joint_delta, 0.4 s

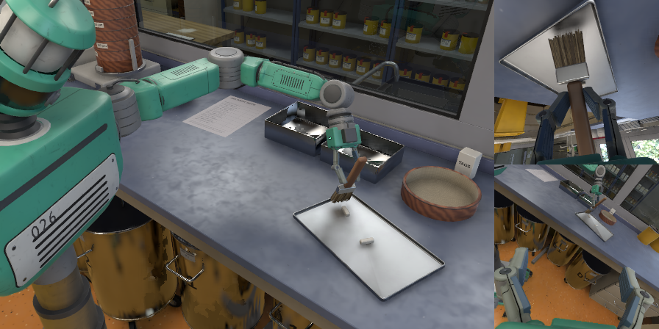R joints 154 85 27 133 -28 -39 99, 364 -235 235, 16 91 -37, 97 -7 25, 116. L joints 94 70 84 87 -63 -63 132, 572 451 111, 30 -48 -82, 84 54 0, 22. Torso joints 345. Base. Camera 620 -475 736, -28 79 -54, 95 32 -1

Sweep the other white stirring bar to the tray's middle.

R500500500500499500500500 L501462487491494523523479 B500500500
